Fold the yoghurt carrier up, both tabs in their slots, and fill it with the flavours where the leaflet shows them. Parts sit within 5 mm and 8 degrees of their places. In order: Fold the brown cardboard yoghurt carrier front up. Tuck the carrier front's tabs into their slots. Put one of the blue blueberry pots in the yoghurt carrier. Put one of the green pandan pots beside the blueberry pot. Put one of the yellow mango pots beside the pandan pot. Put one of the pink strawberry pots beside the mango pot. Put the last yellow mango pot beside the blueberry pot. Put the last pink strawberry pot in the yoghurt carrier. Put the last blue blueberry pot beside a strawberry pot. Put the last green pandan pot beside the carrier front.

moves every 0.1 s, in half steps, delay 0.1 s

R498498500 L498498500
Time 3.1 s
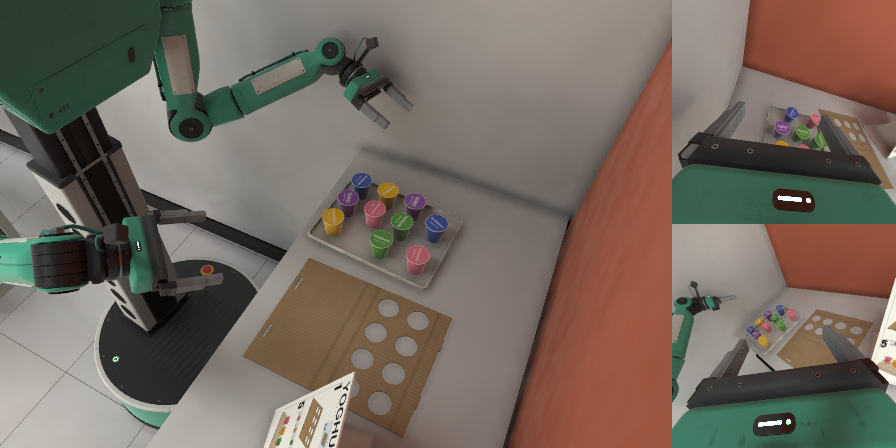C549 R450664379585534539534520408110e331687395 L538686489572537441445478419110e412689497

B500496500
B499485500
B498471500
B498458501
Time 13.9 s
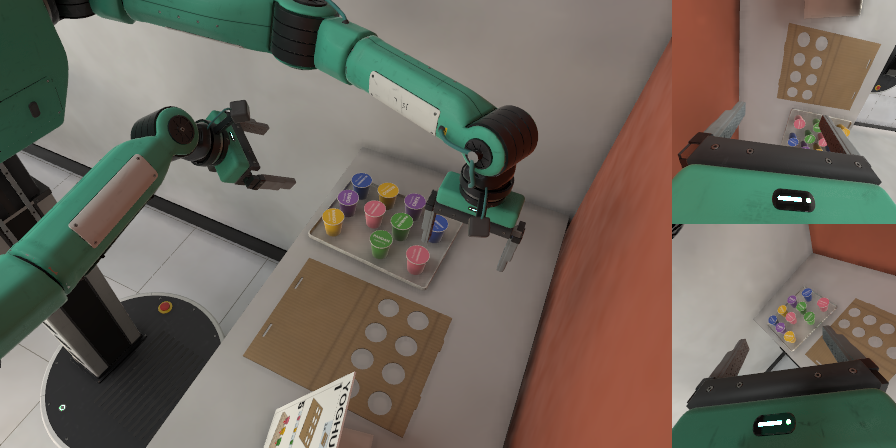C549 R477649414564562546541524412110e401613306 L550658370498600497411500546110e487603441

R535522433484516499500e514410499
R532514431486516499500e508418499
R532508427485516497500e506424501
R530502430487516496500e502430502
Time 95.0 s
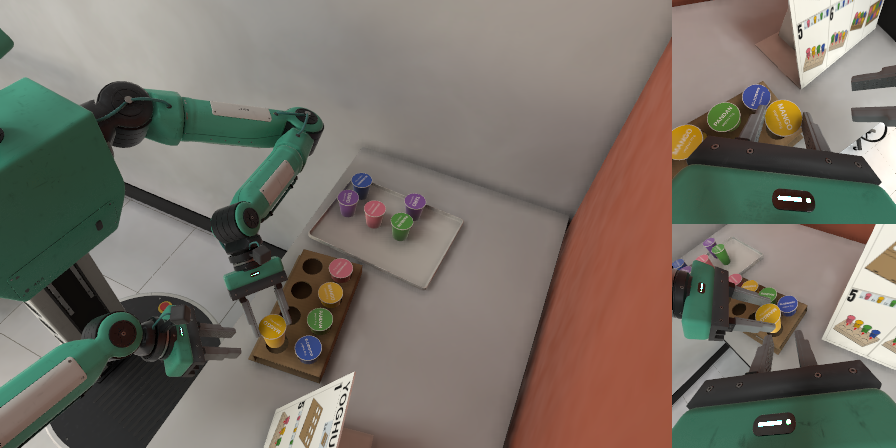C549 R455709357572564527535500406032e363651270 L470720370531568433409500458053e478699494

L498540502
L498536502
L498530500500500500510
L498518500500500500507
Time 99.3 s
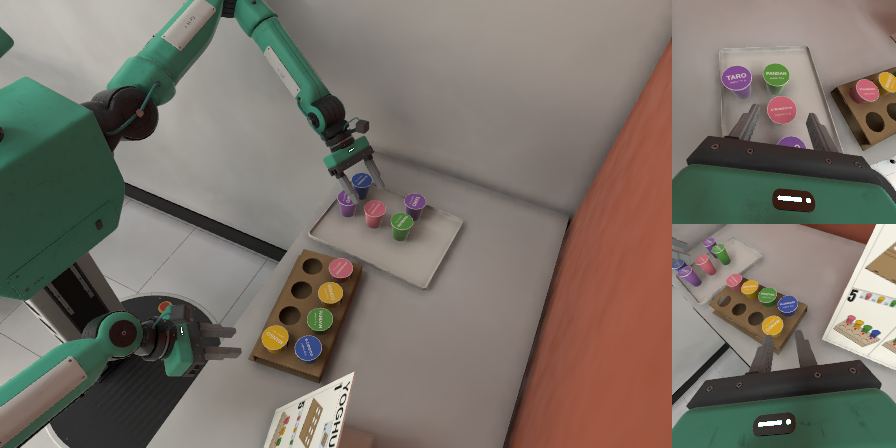C549 R455709358572564527535500406032e363651270 L521722462547568445425499434070e437636548

L508524486
L511534484
L513536481
L511530484502500500479
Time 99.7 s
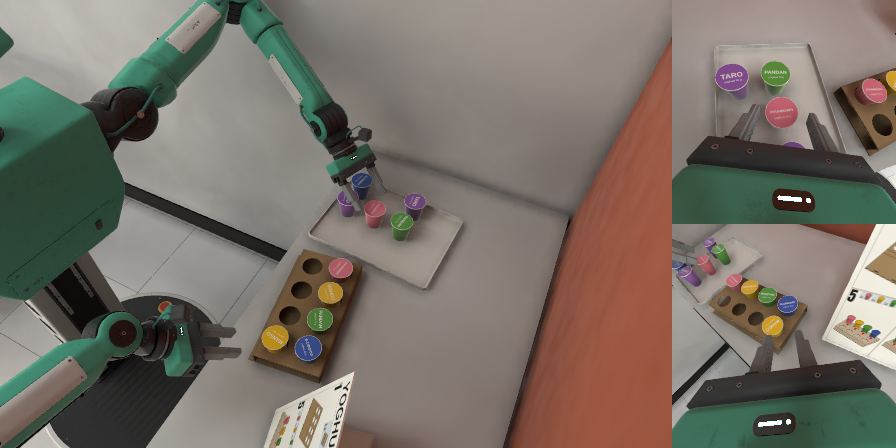C549 R455709358572564527535500406032e363651270 L523728459547568445424499435070e441641547

L506518489
L503506493
hold
hold
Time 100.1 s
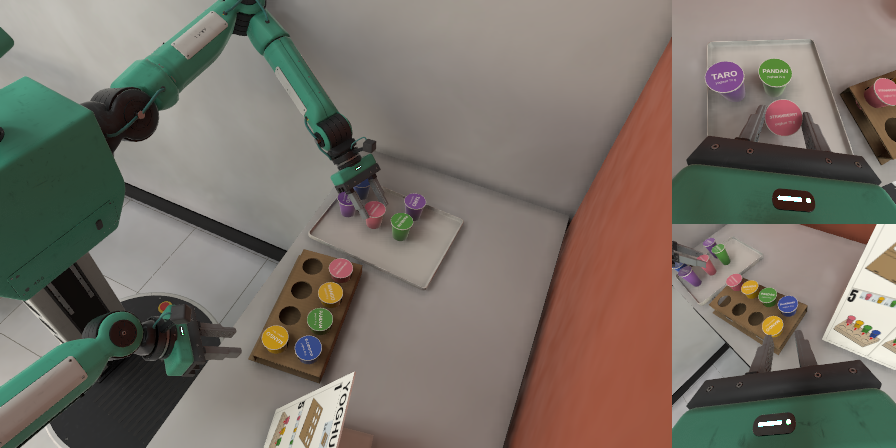C549 R455709358572564527535500406032e363651270 L525732457547569445424499435053e444647546

hold
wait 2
L498488500
L498470500
L495444497500500498500
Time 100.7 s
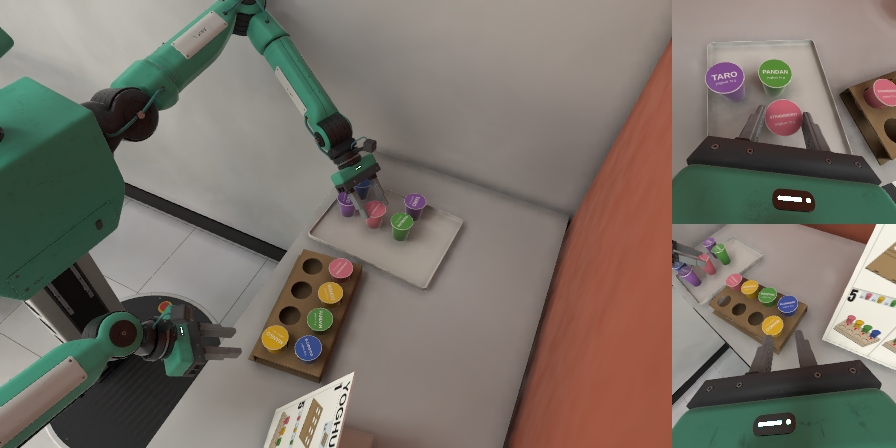C549 R455709358572564527535500406032e363651270 L525731457547569445424499434053e444647546

L490426490
L477426474
L465440455500502500500
L454462435500506500500
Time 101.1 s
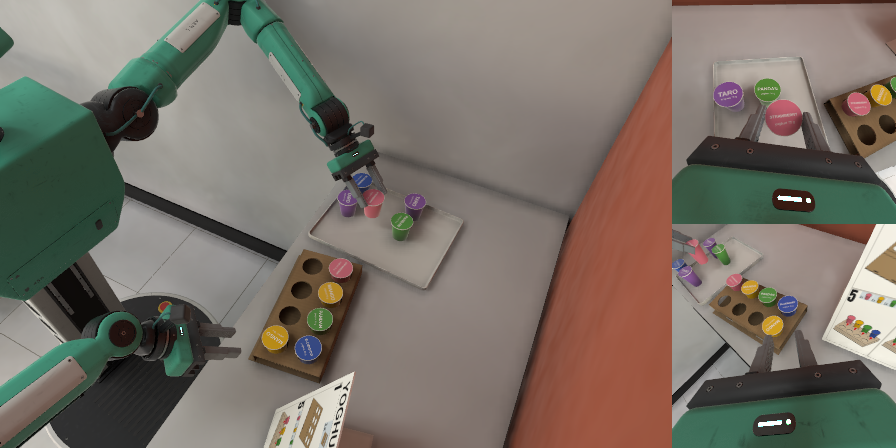C549 R455709358572564527535500406032e363651270 L524719454548569445425500434053e441641547

L443480421498508500500
L436492416498510500500
L433496413500512500500
L433498413500512500500
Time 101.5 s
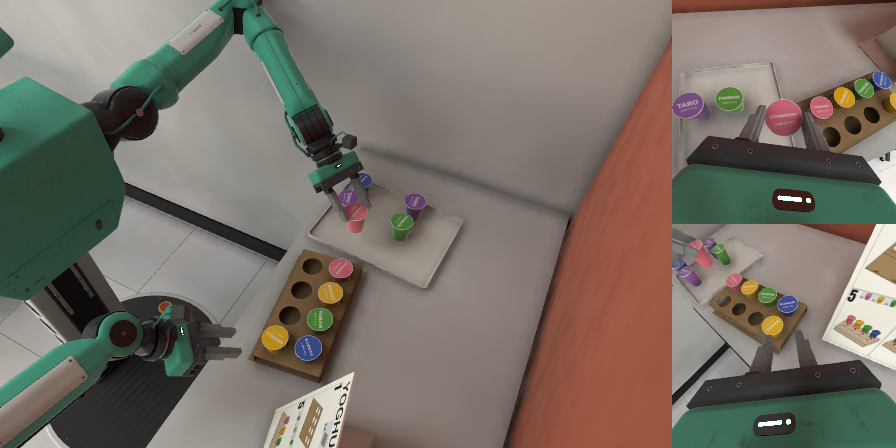C549 R455709358572564527535500406032e363651270 L511714436544569442420500439053e444646547

L435498412500512500500
L435498412498512500500
L435498412498512500500
L435496412500512498500
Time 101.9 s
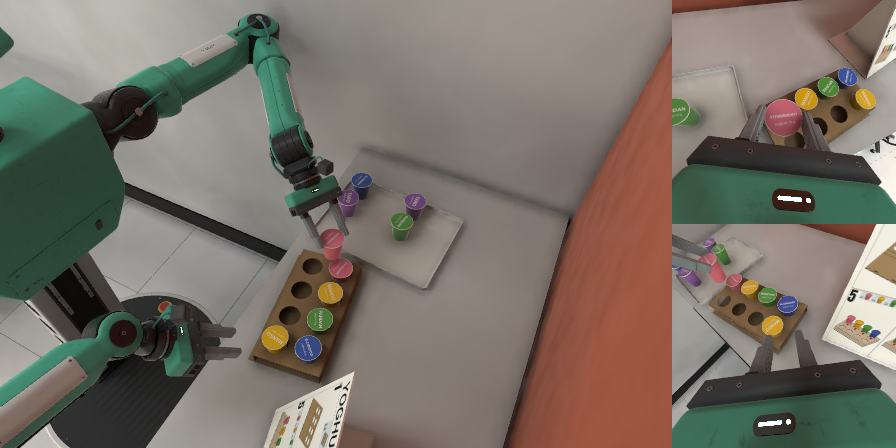C549 R455709358572564527535500406032e363651270 L498714417538569438416499447053e452665542

L435498412500512500500
L436498414500512500500
L436500418500512500500
L442506425500508500500
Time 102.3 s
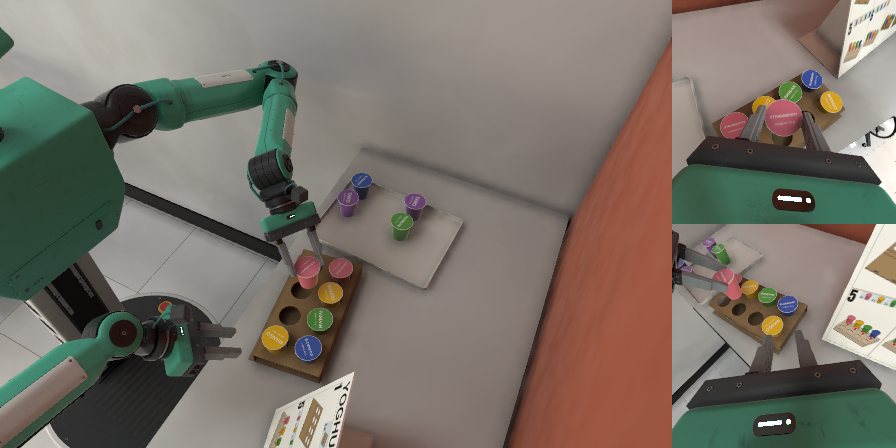C549 R455709358572564527535500406032e363651270 L485714398533569435411500454053e462688528

L452514438500506500500e525562426
L468516457
L481512475
L490506492
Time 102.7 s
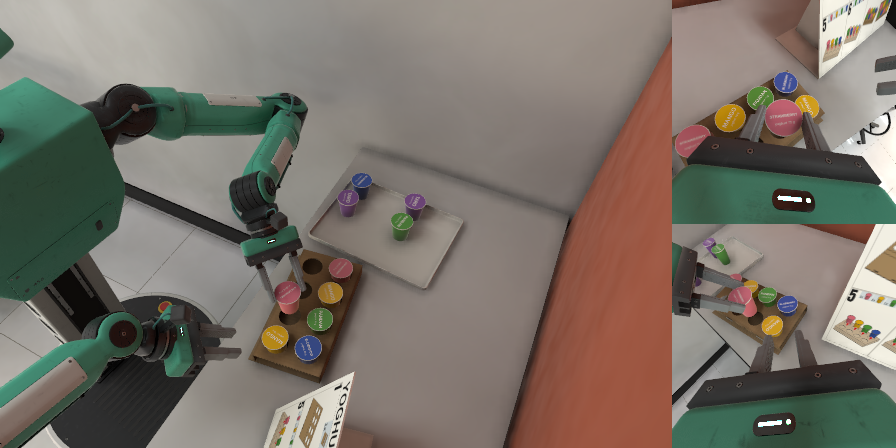C549 R455709357572564527535500406032e363651270 L477716387530569434409500458053e467701513

hold
hold
hold
L498504500
L498514500
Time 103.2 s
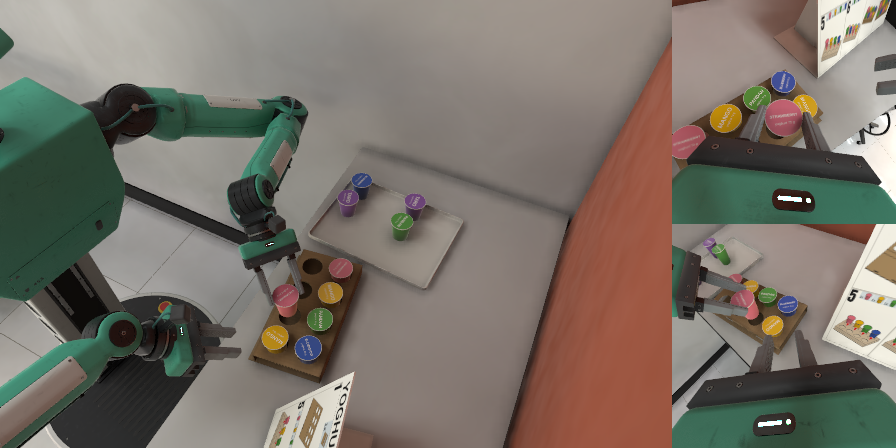C549 R455709358572564527535500406032e363651270 L476718386530569434409499458053e468703512

L498526502
L498536502
L496542501
L496542501
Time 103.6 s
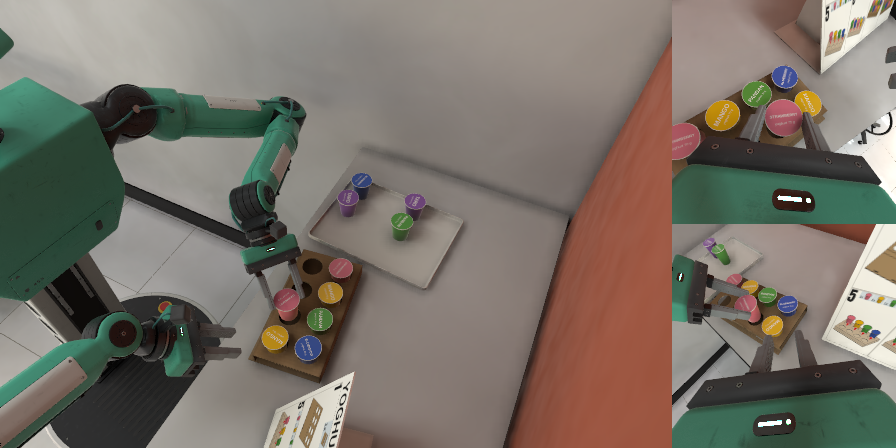C549 R455709357572564527535500406032e363651270 L476723386530569434409499458053e466705513

L498536500
L498530500500500500510
L498518500500500500507
L498508500
